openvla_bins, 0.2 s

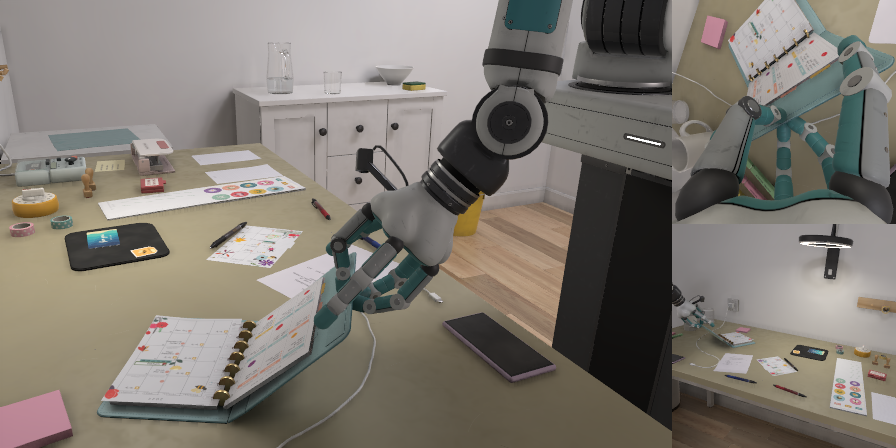R 16 78 660, -63 72 30, 77 60 18, 5, tips 0 -9 141, 89 -29 145, 7 9 143, -7 9 142, -89 -29 145. Camera 418, 1 -94 -35

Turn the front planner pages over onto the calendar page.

136 131 129 128 125 136 5 128 126 130 128 128 128 129 129 129 127 130 130 128 128 128
